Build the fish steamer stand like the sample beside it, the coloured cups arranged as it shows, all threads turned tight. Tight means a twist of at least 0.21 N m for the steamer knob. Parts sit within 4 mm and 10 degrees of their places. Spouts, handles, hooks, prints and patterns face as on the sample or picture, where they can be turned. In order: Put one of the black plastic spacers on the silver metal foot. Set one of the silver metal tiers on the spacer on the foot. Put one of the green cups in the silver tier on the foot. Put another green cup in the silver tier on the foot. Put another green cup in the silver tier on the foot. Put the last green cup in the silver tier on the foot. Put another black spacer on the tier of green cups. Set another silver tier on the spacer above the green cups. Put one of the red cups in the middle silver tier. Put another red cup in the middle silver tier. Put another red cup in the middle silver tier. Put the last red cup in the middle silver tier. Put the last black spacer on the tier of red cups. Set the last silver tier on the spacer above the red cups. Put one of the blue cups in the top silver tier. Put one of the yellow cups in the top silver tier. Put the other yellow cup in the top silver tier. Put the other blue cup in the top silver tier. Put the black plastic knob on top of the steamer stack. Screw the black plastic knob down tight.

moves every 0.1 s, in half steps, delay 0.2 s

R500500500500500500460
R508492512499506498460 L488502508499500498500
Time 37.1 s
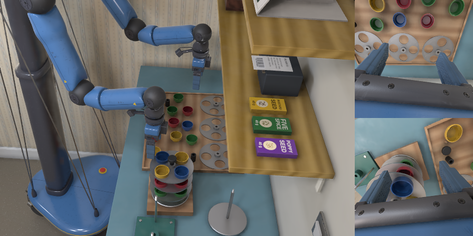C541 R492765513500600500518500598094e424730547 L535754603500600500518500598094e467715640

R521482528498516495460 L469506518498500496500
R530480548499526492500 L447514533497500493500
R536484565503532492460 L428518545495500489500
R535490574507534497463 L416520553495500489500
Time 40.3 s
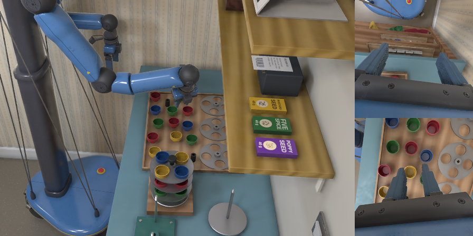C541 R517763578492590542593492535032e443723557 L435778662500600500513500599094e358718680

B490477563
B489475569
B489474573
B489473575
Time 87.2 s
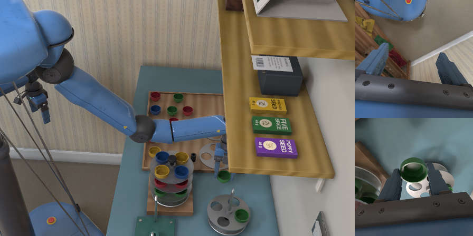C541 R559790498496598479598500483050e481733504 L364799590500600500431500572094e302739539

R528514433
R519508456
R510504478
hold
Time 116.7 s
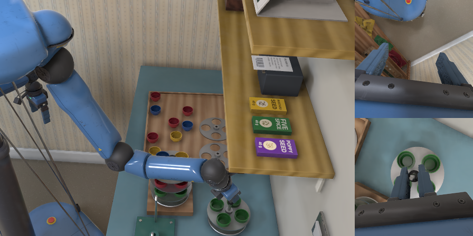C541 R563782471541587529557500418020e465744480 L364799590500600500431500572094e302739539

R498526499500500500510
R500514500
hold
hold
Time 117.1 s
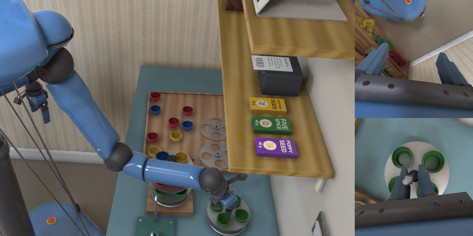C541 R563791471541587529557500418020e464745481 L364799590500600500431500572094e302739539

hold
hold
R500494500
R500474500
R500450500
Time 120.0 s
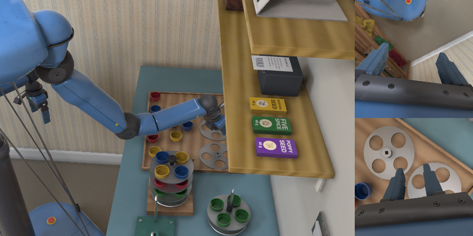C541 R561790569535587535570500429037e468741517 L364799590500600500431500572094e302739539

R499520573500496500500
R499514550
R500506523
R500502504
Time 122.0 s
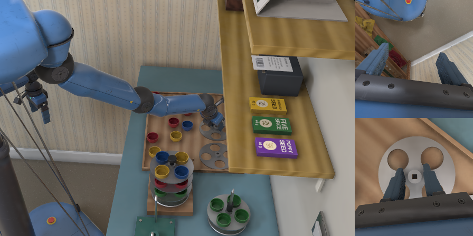C541 R561808593534587536573500432037e479725533 L364799590500600500431500572094e302739539

hold
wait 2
R500496500
R501476498
R501454494500502500500
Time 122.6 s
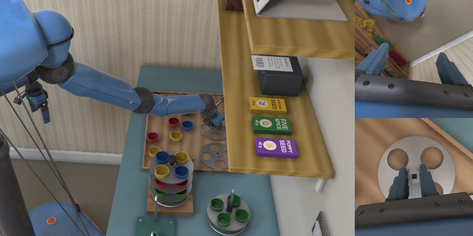C541 R561808593534587537574500433025e479726533 L364799590500600500431500572094e302739539

R502446464500504500500
R503444432500506500500
R503450411500508500500
R503458404500510500500
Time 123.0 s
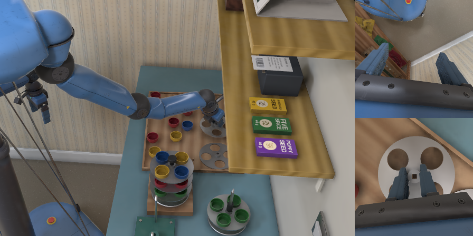C541 R562800590534587536573500431025e474732529 L364799590500600500431500572094e302739539

R504464403500510500500
R505464404500508500500
R505464404500508500500
R505464401500510500500
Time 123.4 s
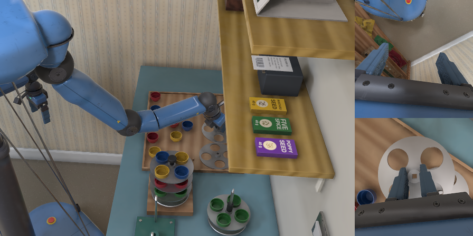C541 R562790569536587534568500427025e468741517 L364799590500600500431500572094e302739539

R505464401500510500500
R506464402500510500500
R505464401499510502500
R504462403500510500500
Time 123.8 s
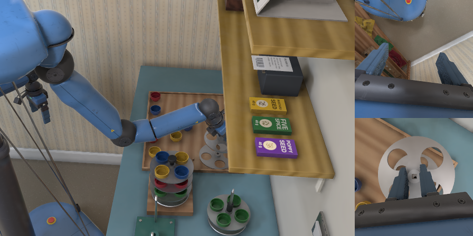C541 R563782548539587531563500422025e464745509 L364799590500600500431500572094e302739539

R505462404500508500500
R505464404500508500500
R504464403500510500500
R504464403500510500500
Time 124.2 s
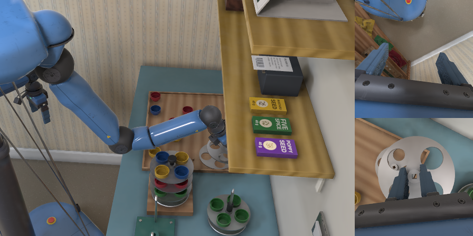C541 R564774526540587529557500418025e464746501 L364799590500600500431500572094e302739539

R504462403498510499500
R504464403498508499500
R502472402500508500500
R497482401500508500500
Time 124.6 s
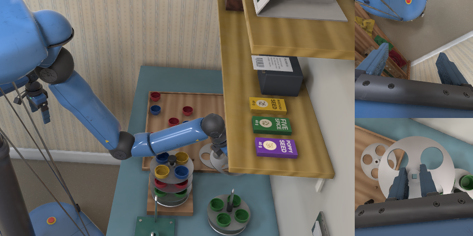C541 R565766504543587525551500414025e466745494 L364799590500600500431500572094e302739539

R493494401
R491504409500504500500
R490508429
R492510454
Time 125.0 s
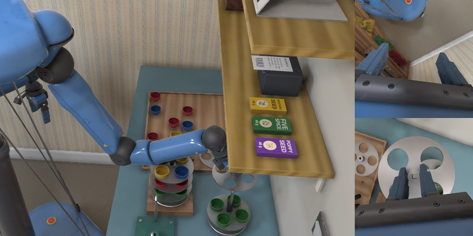C541 R564762482544587523547500412025e467743485 L364799590500600500431500572094e302739539

R494506478
R499500495
hold
hold
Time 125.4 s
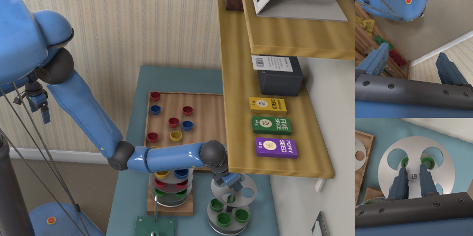C541 R563764471544587523546500411025e467743481 L364799590500600500431500572094e302739539

hold
R500502500
R499506502501498498500
R499508502
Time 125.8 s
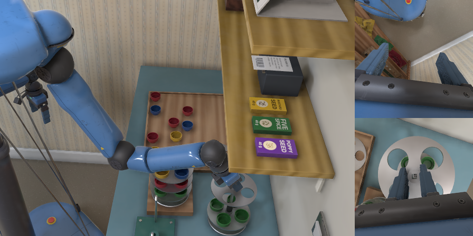C541 R563764471544587523545500411025e467743481 L364799590500600500431500572094e302739539

R498508499
R498508499
R499510502
R499510502
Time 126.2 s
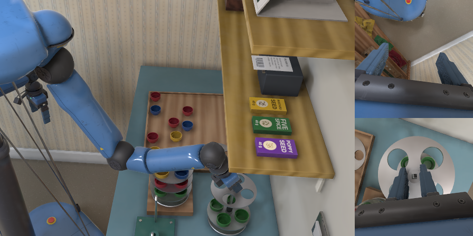C541 R563766471545586523546500411025e466743481 L364799590500600500431500572094e302739539

R500508500
R500508500
R500510500
R498510499
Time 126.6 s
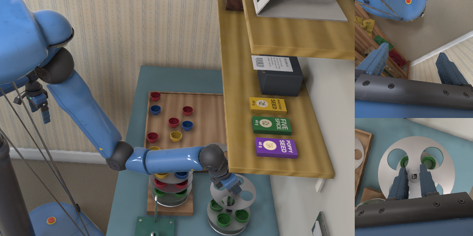C541 R563769471545586523546500411025e465744481 L364799590500600500431500572094e302739539

R498508499
hold
hold
hold
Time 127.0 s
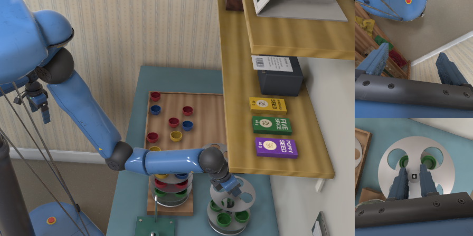C541 R563771471545586523546500411025e465744481 L364799590500600500431500572094e302739539

hold
hold
R500496500
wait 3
R500520500
R500544500
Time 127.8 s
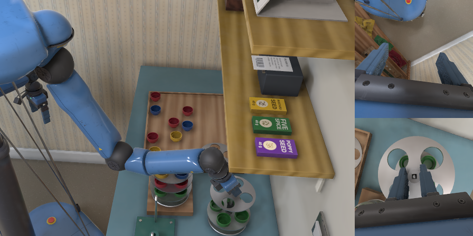C541 R563771471545586523546500411025e465744481 L364799590500600500431500572094e302739539

R497556501
R497554501
R500540500
R500524500500500500510
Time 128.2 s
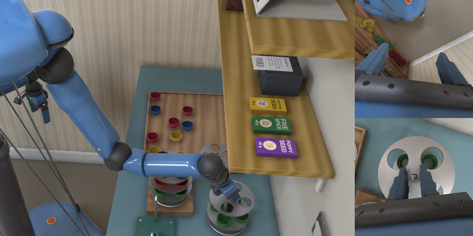C541 R563779471545586523546500411025e463745482 L364799590500600500431500572094e302739539

R498510499
hold
R499500502
R499496502
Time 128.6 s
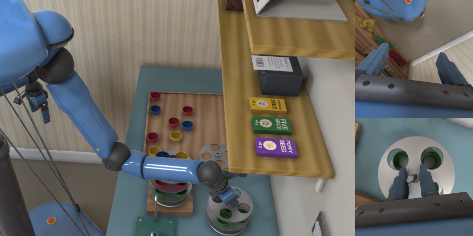C541 R563785471545586523546500411030e462746482 L364799590500600500431500572094e302739539

R497478498499500502500
R487456495499498502500
R460446497494492503500
R434446506490486506500
